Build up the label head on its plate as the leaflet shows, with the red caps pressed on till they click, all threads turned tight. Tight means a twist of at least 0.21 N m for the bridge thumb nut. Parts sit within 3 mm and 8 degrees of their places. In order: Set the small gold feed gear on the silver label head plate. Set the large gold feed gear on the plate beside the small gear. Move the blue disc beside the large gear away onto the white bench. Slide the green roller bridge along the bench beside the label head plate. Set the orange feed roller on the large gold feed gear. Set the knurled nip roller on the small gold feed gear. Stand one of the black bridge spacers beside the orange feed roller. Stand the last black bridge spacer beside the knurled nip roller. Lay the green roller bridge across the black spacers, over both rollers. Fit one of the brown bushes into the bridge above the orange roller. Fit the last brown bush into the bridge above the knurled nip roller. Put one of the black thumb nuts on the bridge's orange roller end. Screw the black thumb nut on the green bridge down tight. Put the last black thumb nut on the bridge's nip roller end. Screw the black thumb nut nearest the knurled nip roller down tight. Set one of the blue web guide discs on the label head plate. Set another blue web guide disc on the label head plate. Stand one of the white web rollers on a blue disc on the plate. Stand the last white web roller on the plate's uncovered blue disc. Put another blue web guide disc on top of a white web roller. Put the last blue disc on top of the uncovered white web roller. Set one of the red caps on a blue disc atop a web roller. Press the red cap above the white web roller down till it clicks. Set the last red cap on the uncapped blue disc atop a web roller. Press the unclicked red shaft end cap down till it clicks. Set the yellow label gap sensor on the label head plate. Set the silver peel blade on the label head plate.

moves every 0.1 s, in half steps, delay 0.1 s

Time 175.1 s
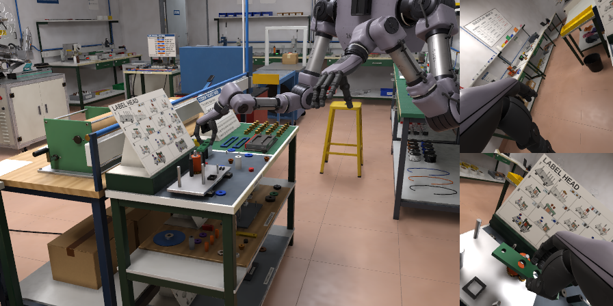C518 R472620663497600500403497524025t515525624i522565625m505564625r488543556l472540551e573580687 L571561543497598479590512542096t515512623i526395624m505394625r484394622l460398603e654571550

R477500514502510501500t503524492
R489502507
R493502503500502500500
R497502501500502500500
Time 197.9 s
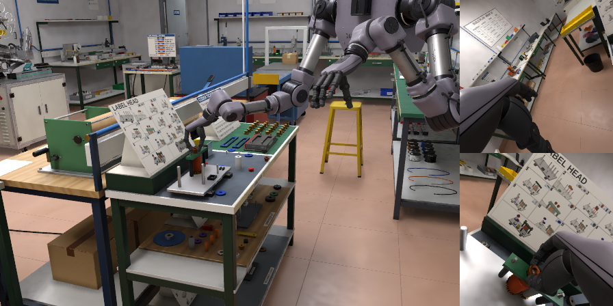C518 R463626660496600501406496533016t515530624i522561625m505561625r488543556l472540551e565577681 L571561543497598479590512542096t515512623i526395624m505394625r484394622l460398603e654571550

R500506504503524499500
R501506503503508499500
R502508504500486500500
R502508504500474500500
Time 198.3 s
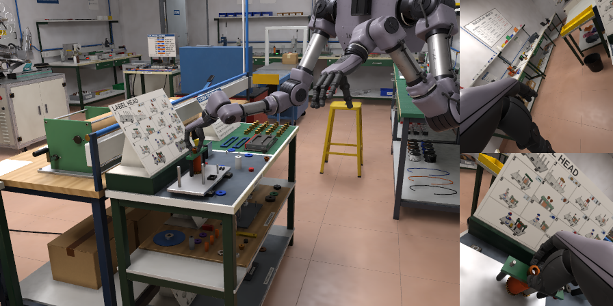C518 R463626660497600502410496544016t515530624i522561625m505561625r488543556l472540551e563575677 L571561543497598479590512542096t515512623i526395624m505394625r484394622l460398603e654571550

R504508505501480498500
R502508504501490498500
R502508504
hold
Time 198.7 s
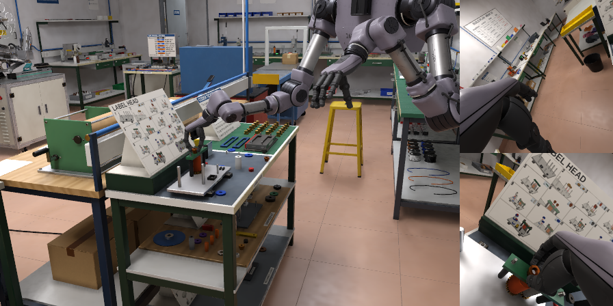C518 R463627660497600501406496533016t515530624i522561625m505561625r488543556l472540551e565576680 L571561543497598479590512542096t515512623i526395624m505394625r484394622l460398603e654571550

hold
R504502505
R504498505500498500500
R505498503500486500500
